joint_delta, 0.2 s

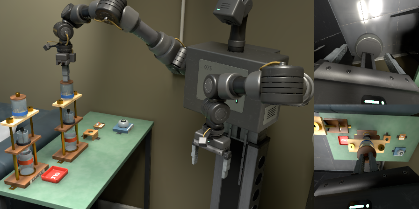R joints 130 14 103 90 66 39 32, 412 -621 379, 0 0 -100, -76 -65 0, 14. L joints 109 18 -105 136 -71 7 -153, 364 130 234, 0 0 -100, 0 -100 0, 110. Torso joints 750. Base. Camera 1233 664 853, -69 -62 -37, -68 73 3

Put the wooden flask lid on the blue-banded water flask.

R500500500500500500500522 B500500500
